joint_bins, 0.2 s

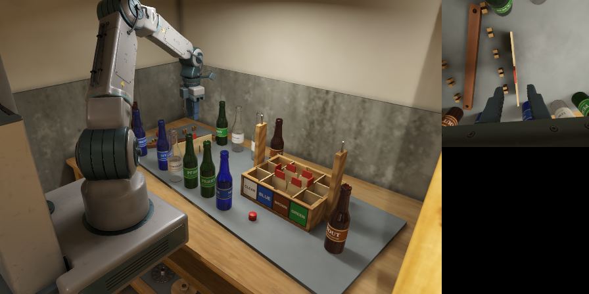R joints -49 42 -32 88 25 58 23, 563 265 1037, 0 0 -100, -23 -97 0, 34. Torso joints 604. Base. Camera -243 -594 1477, 67 59 -44, 66 -75 0

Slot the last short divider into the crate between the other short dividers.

131 137 133 132 132 115 125 80 128 128 128 128
